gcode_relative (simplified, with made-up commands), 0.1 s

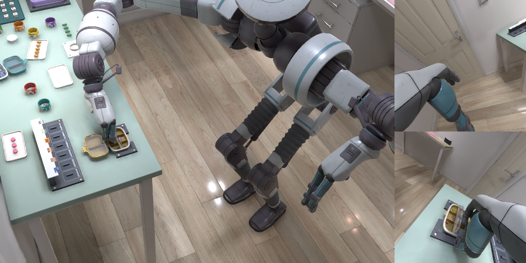R 677 -196 819, 1 3 -100, 33 94 3, 4, tips 24 40 133, 27 75 135, 9 54 92. L 420 511 1088, 0 0 -100, -100 0 0, 119, tips 21 14 152, 30 -130 154, 6 -130 154. Base. Camera 1146 823 2066, -44 -50 -74, -79 62 4

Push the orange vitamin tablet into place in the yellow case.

T1 G91 G1 X0.5 Y-0.1 Z2.0 A0.0 B0.0 C0.0 S5.2
